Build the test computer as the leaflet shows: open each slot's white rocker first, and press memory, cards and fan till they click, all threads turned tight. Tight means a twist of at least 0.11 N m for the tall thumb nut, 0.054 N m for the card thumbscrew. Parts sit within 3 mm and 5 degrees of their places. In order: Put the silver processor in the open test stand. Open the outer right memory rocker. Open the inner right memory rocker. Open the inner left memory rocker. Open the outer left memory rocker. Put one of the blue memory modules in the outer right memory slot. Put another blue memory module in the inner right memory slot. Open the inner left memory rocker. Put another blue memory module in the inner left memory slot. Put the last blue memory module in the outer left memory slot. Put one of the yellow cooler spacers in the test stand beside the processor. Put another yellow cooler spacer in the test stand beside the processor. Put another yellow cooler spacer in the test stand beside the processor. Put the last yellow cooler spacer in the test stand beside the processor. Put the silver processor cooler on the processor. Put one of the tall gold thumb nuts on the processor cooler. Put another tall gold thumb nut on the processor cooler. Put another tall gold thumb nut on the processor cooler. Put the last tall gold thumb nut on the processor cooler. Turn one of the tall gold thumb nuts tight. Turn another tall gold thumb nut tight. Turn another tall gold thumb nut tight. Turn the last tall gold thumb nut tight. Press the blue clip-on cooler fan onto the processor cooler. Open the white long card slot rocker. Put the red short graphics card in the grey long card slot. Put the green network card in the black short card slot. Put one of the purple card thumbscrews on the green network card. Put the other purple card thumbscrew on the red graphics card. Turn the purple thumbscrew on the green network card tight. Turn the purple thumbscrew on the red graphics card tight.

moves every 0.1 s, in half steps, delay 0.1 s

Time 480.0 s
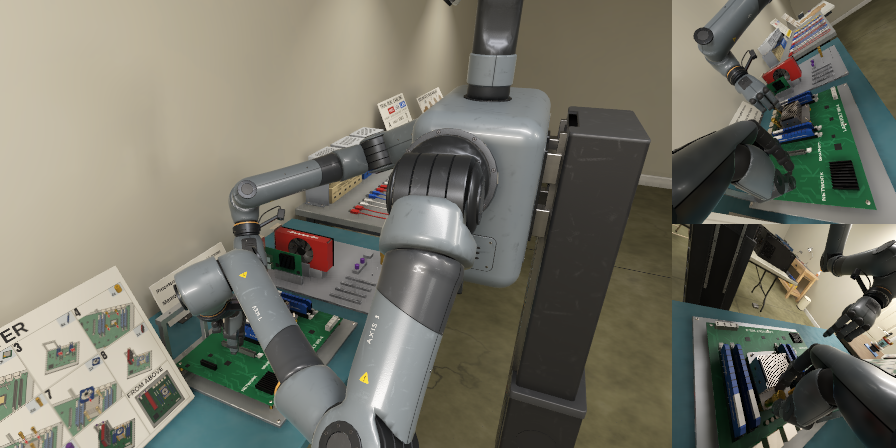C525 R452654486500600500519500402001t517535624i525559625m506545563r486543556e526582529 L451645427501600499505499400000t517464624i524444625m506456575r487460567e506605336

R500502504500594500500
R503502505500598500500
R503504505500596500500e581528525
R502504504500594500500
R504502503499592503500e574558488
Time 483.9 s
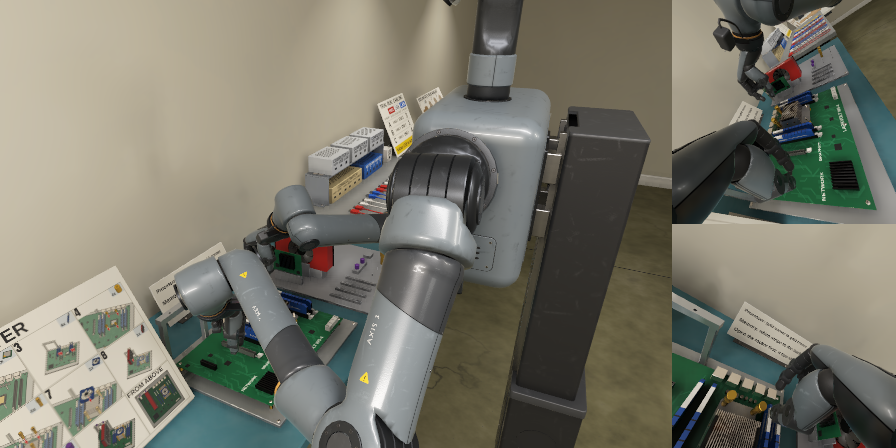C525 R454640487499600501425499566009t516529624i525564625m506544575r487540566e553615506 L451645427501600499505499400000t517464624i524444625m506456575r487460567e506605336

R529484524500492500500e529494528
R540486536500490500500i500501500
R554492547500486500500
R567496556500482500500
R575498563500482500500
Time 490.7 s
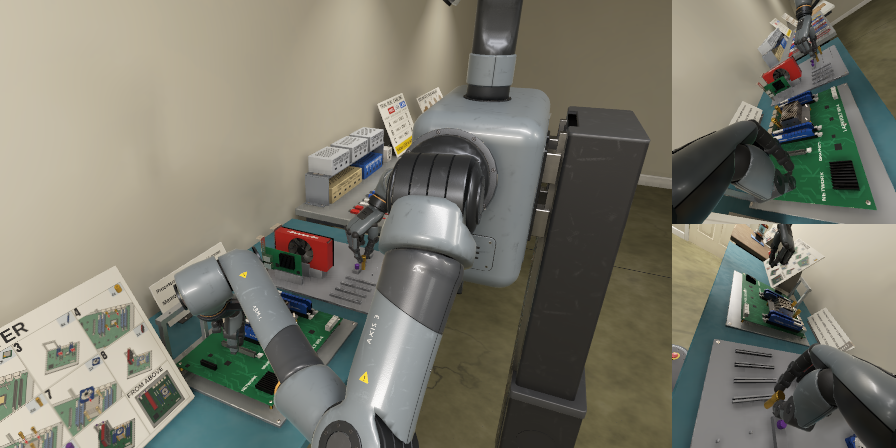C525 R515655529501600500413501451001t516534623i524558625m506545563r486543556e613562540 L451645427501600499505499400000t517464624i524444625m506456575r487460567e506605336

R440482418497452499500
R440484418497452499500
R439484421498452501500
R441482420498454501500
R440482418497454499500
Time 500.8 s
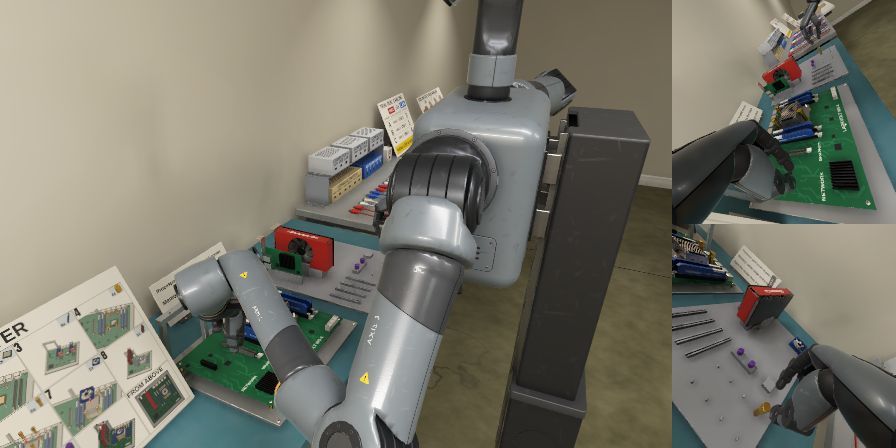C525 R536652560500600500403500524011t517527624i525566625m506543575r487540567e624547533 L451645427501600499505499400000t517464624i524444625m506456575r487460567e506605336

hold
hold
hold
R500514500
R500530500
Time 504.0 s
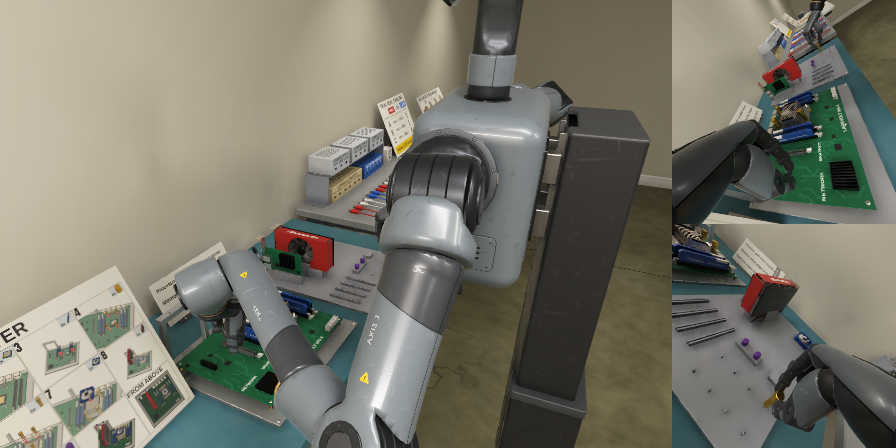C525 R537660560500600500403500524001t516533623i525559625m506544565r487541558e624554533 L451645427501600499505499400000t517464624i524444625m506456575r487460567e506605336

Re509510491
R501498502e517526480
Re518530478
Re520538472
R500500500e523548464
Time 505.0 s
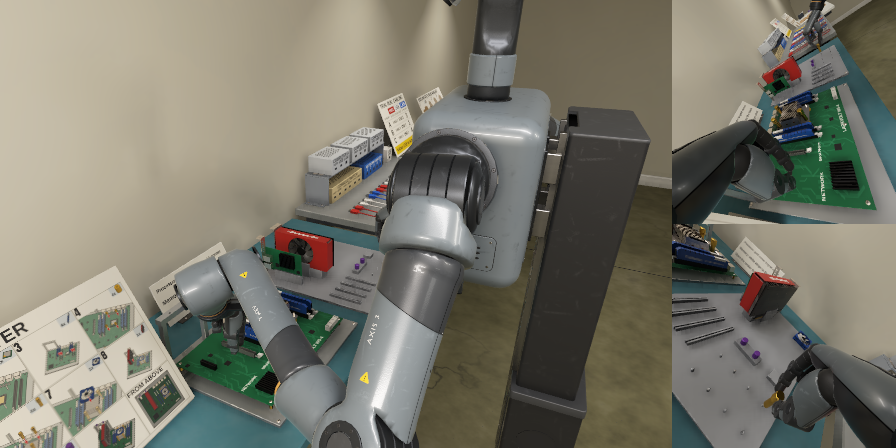C525 R537660561500600500403500524002t517533623i525559625m506545564r487542557e632574517 L451645427501600499505499400000t517464624i524444625m506456575r487460567e506605336

hold
hold
hold
hold
R489494481498486501500
R472490460497472499500e492482529
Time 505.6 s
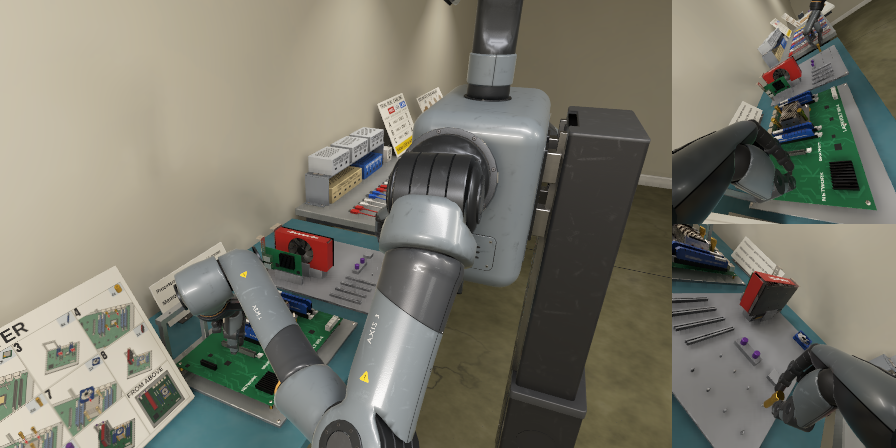C525 R536660561500600500403500524002t517533623i525559625m506545564r487542557e632581512 L451645427501600499505499400000t517464624i524444625m506456575r487460567e506604336

R458488445499460498500t502508498i499492497e484484537
R451486435500454500500m500500499
R448486430498452501500t503509498i499491497
R448486430497450499500t503511497i499490496r500501499
R448484430497450499500t503512496i499488495
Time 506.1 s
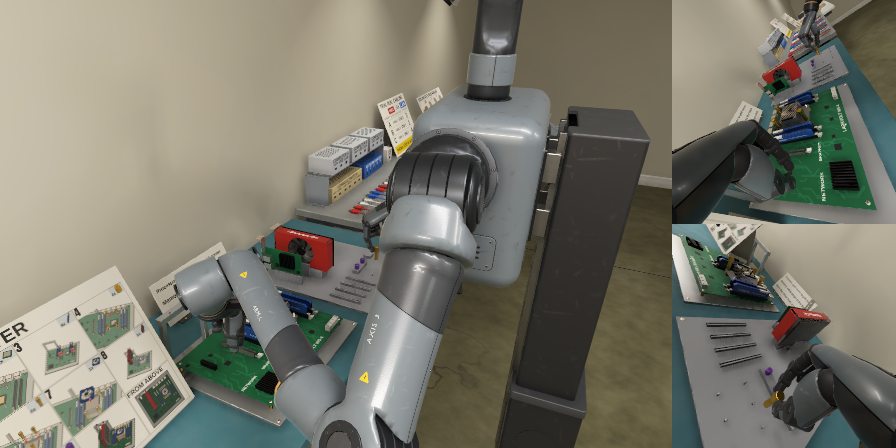C525 R525656545501600499401500487002t517534623i525559625m506545564r487542557e627576522 L451645427501600499505499400000t517464624i524444625m506456575r487460567e506605336

R446484431498450501500t503514496i499487495
R446484431498450501500t503515495i499485494
R448484430498450501500
R448486430498452501500
R445486429497452499500
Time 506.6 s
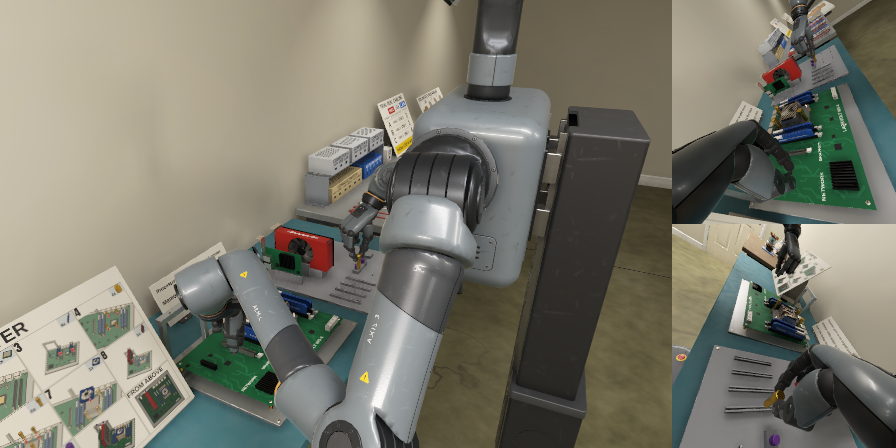C525 R511652526501600499418500443001t516534623i525559624m506545564r486543556e613577535 L451645427501600499505499400000t517464624i524444625m506456575r487460567e506605336

R445484429497450499500
R446484431498450501500
R448484430498452501500
R448484430498452501500
R448484430498450501500
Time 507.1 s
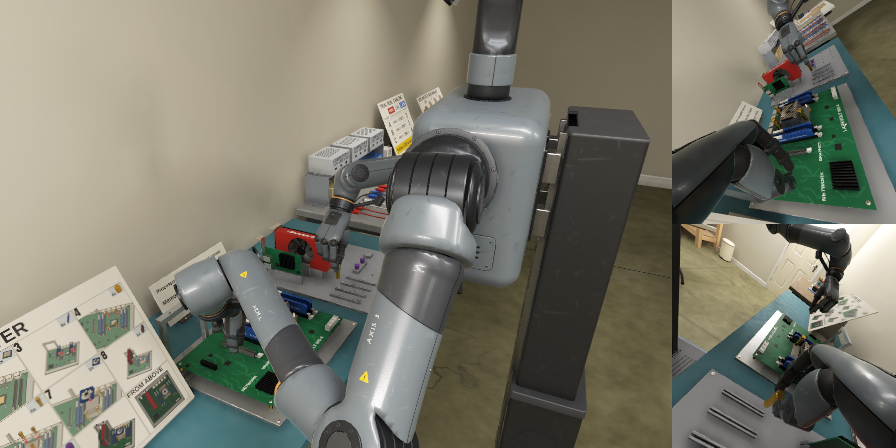C525 R497648507502600499453500412001t516534623i525559624m506545564r486543556e591586541 L451645427501600499505499400000t517464624i524444625m506456575r487460567e506605336

R445484429498450501500
R445486429498452501500
R448488430498452501500
R453490436500456500500
R459492444500462500500
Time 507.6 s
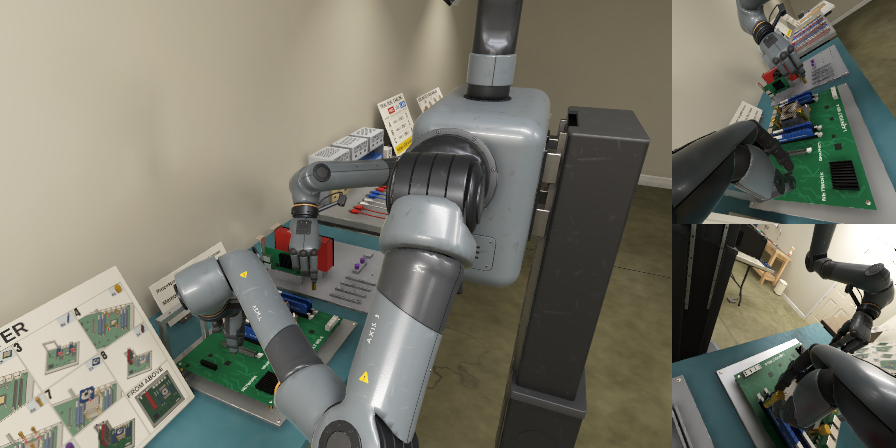C525 R482645488502600499499499400001t516535623i525559624m506545564r486543556e563593538 L451645427501600499505499400000t517464624i524444625m506456575r487460567e506605336

R467498456498470501500
R475504468498476501500
R482510477498482501500
R488518484500486500500t505513496i499487495
R493524490t504508498i499491497
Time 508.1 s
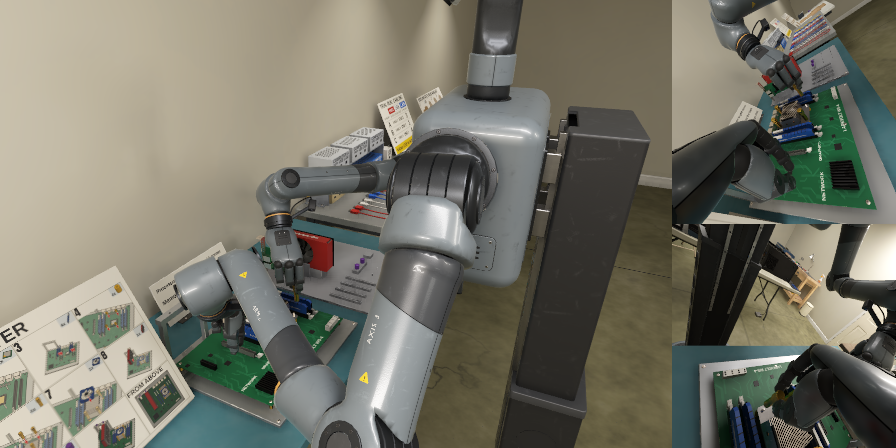C525 R474645477502600499527498404001t516535623i525559624m506545564r486543556e545595532 L451645427501600499505499400000t517464624i524444625m506456575r487460567e506605336

R498526496t504506499i500493498
R500516500
Rt502506498r500499501
Rt501507498m500500501
hold
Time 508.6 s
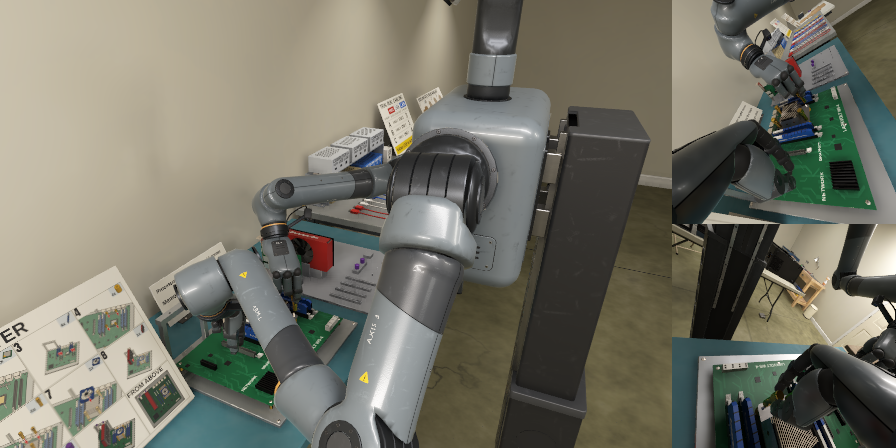C525 R473650475502600499529499404002t518533624i525559625m506545564r486543556e543596530 L451645427501600499505499400000t517464624i524444625m506456575r487460567e506605336

hold
Rt501508498
Ri499492497m500500499
Rr500501499
Rt502508498i499491497
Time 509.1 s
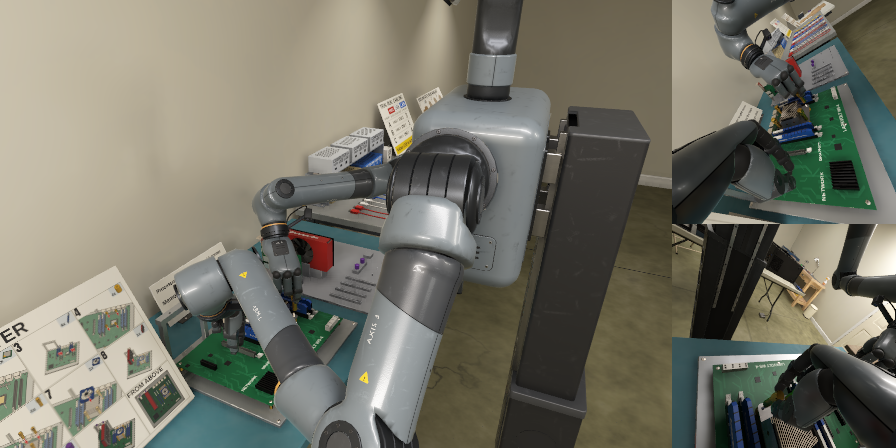C525 R473650475502600499529499404002t517534623i525559625m506545564r487542557e543596530 L451645427501600499505499400000t517464624i524444625m506456575r487460567e506605336

Rt502509497
R500502500
R499508498499500503500t502510497
R499512498500500504500i499490496
R499514498500500504500
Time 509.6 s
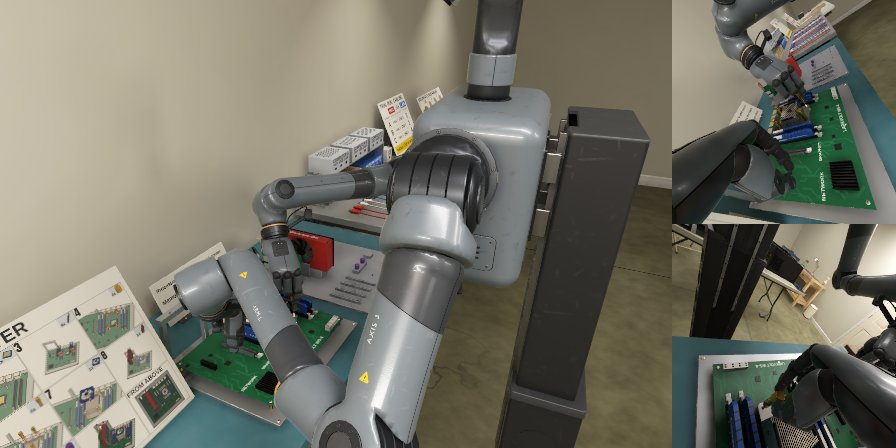C525 R472651475502600499529499404001t517534623i525559625m506545563r486543556e543596530 L451645427501600499505499400000t517464624i524444625m506456575r487460567e506605336

R500514500
R500510500
R500504500
hold
hold
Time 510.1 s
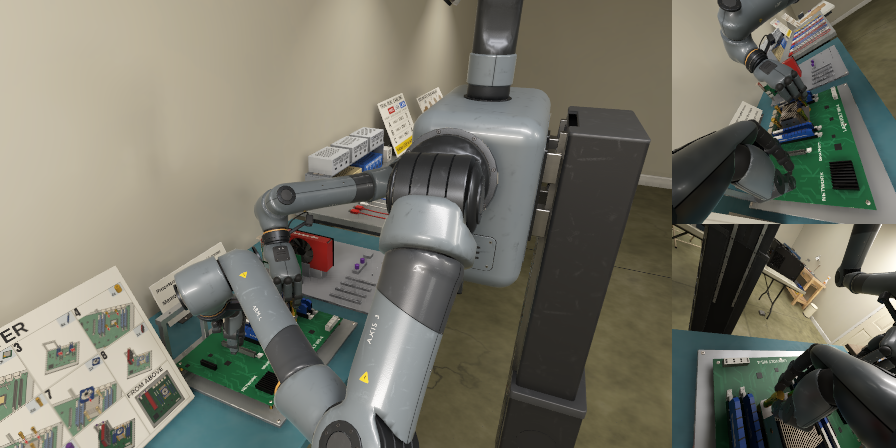C525 R472654475500600499529499404001t517534623i525559625m506545563r486543556e544597529 L451645427501600499505499400000t517464624i524444625m506456575r487460567e506605336

R500500500
R500502500500502500500
R501502502500518500500
R501500502500540500500
R500500504500570500500i499489496
R501500506500594500500t503511497i499488496
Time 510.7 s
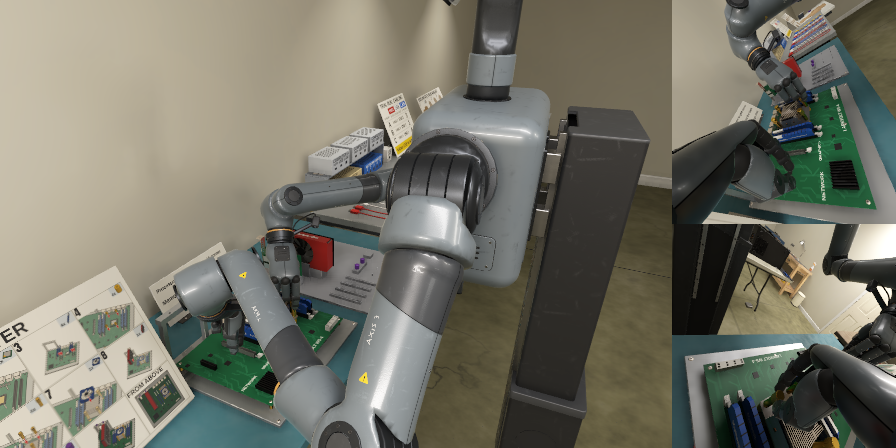C525 R472654475500600499508499400001t516534623i525559624m506545563r486543556e548598530 L450645427501600499505499400000t517464624i524444625m506456575r487460567e506605336

R503500505500604500500t504513496i499486495e602534490
R503500505500606500500t504514496i499485494
R504500505501606502500e595550445
R504500505501606502500i499484494
R506500504501608502500
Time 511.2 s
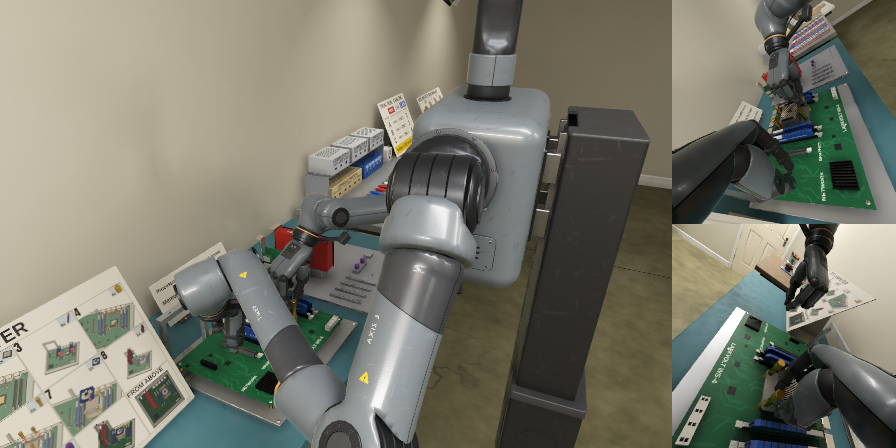C525 R472654476499600500422499438000t516535623i525559625m506544563r486543556e572608524 L451645427501600499505499400000t517464624i524444625m506456575r487460567e506605336

R505500502501608502500
R505500502503606501500
R507500501502606499500e511532363
R506500499502606499500e481518416
R505500497504600498500e455508475
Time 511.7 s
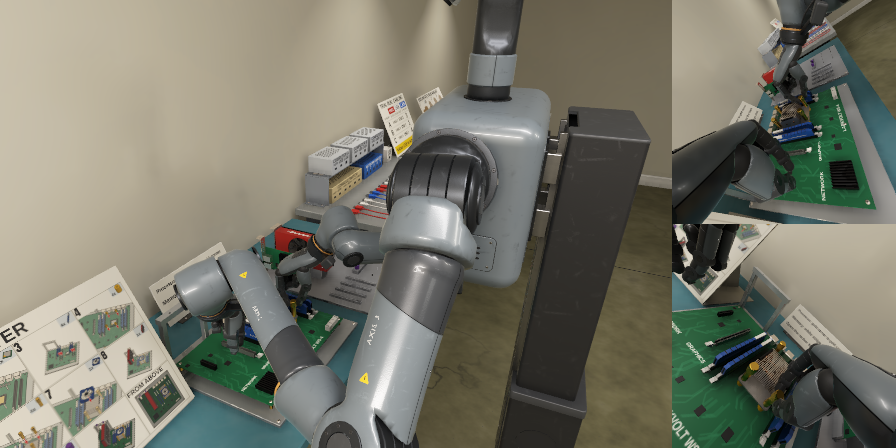C525 R473653477499600499406499533000t517535623i525559625m506545563r486543556e585621491 L451645427501600499505499400000t517464624i524444625m506456575r487460567e506605336

R504500500503562501500e462504499
R503500501502522499500
Rt504512496i499487495
Rt504513496i499486494
R501500502500500500500t503511497i499488496
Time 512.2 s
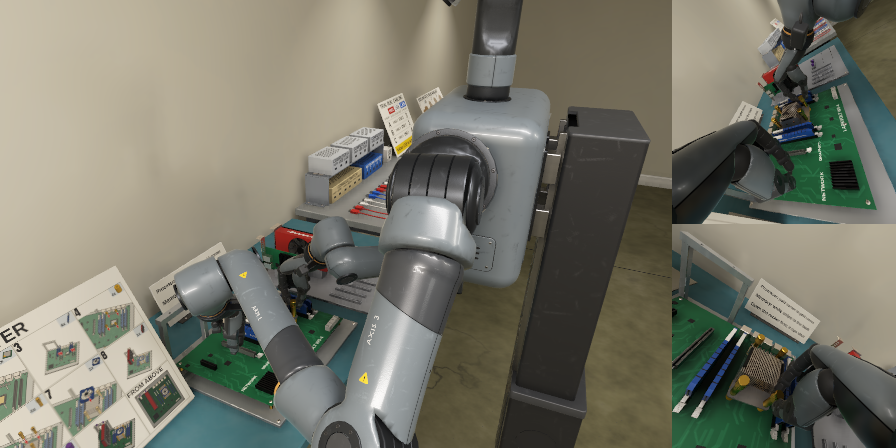C525 R474653477499600501425498566000t517535623i525559625m506545563r486543556e578622488 L451645427501600499505499400000t517464624i524444625m506456575r487460567e506605336

Rt501504499i500496499
Rt500499500i500501500
Rt500499500i500501500
Rt500498500i500502500
Rt500498500i500502500
Rt500496500i500504500
Rt500497500i500504500
Ri500505500
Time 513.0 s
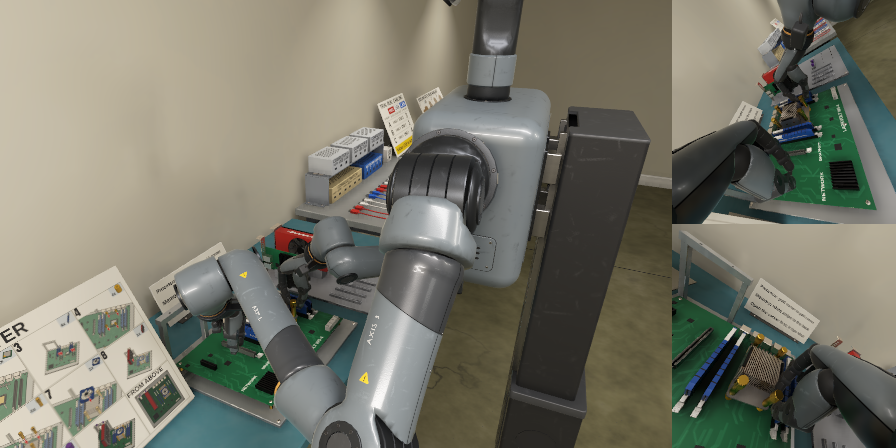C525 R474653477499600501425498566005t517531624i525561625m506545563r486543556e578622488 L451645427501600499505499400000t517464624i524444625m506456575r487460567e506605336

hold
R500496500
R500482500i500504501e492498515
R500466500i500501501m500500502r500499502e485498520
R500456500i500499500m500500506r500498506e481498520
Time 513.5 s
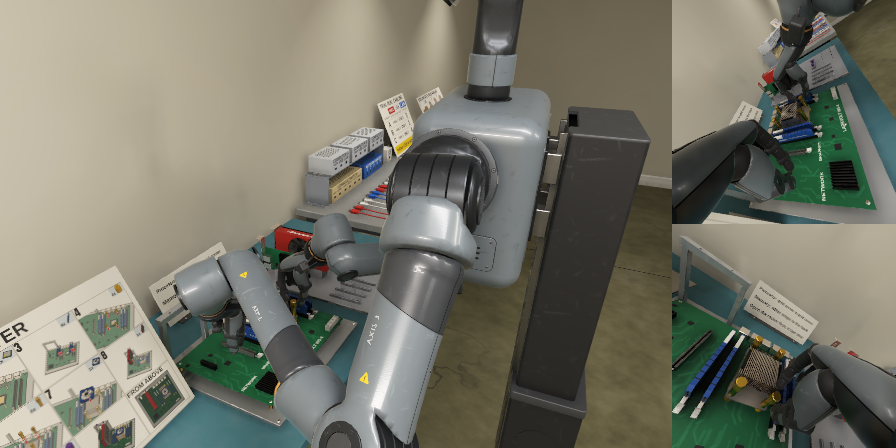C525 R474651477499600501425498566010t516529624i525566625m506545563r486543556e578622489 L451645427501600499505499400000t517464624i524444625m506456575r487460567e506605336

R500452500i500498500m500498507r500497506e481498511
R500458500m500499507r500498507e484500503
R500466500i500499500m500500506r500499505
R500480500
hold
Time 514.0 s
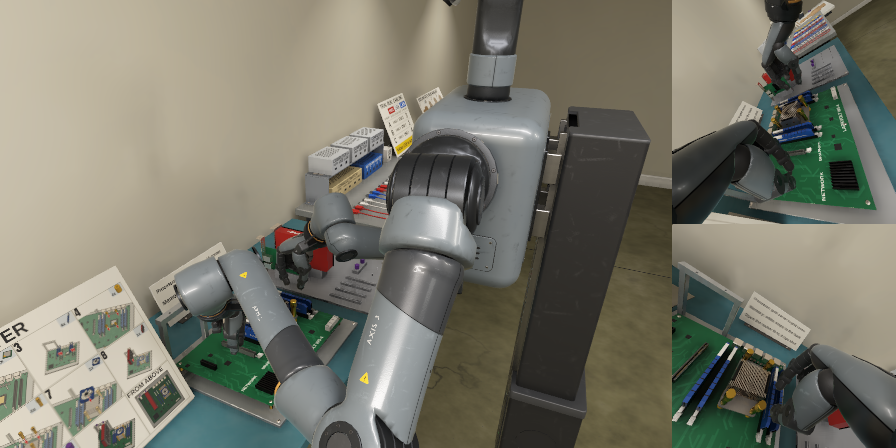C525 R474640477499600501425498566008t516529624i525565625m506543573r487540565e574622492 L451645427501600499505499400000t517464624i524444625m506456575r487460567e506605336

Rr500500501
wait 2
Lt500505501i501493502m500500504
Lt499520502i502476503m500496521
Lt499536501i504462501m500473542
Lt500542497i504459496m500448543
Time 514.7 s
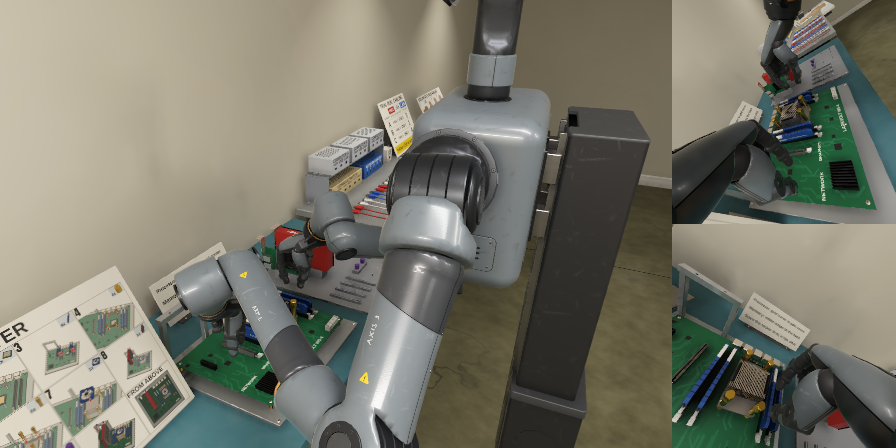C525 R474640477499600501425498566009t516529624i525564625m506544574r487540567e573622491 L451645427501600499505499400016t516475626i526429628m506455589r487460567e506605336

Lt501531495m500444526
Lt501517496m500461507
Lm500482500
hold
hold
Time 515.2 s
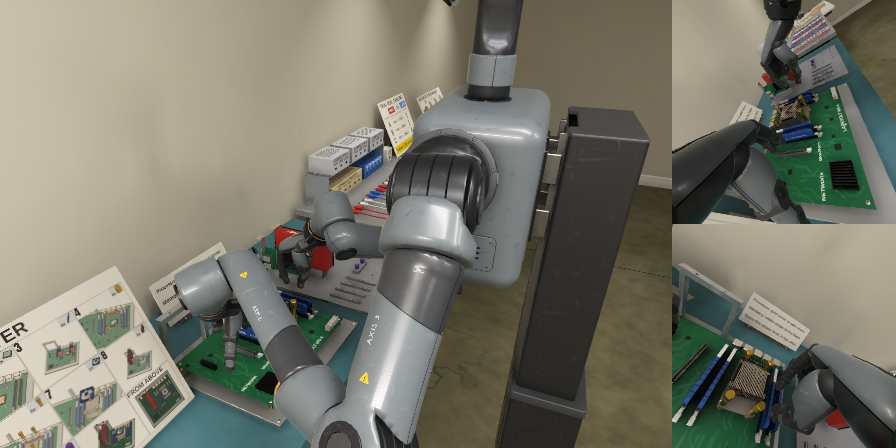C525 R474640477499600501425498566009t516529624i525564625m506544574r487540567e573622491 L451645427501600499505499400096t517513622i529394623m506394625r487460567e506605336

hold
Rt500495501i501506501m500500504
Rt500483502i502520502m500505522
Rt500469501i503530501m500529543
Rt500465497i503534497m500552543
Rt501474496i502523496m500555526
Rm500535507
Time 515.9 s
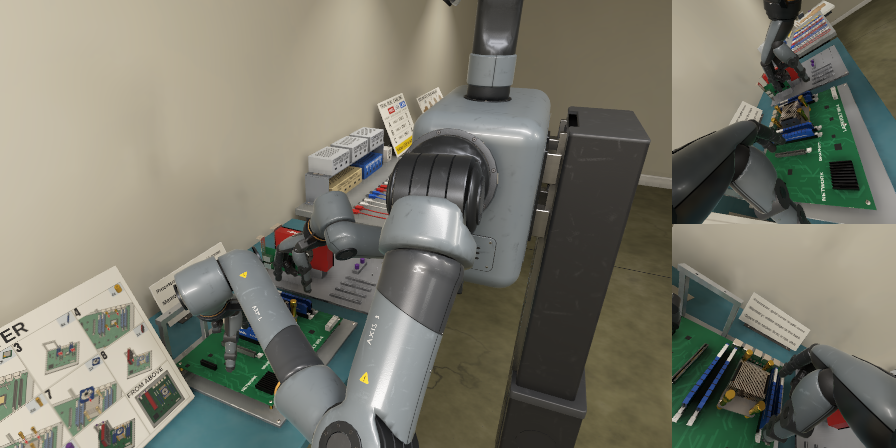C525 R474640477499600501425498566064t516501625i528594627m506568617r487540567e573622491 L451645427501600499505499400096t517513622i529394623m506393625r487460567e506605336

Rm500518500
hold
Rt500499500
Rm500501500
hold
R499498503t500503501i500498501m500497500 Lt500497501i499507502m500503500
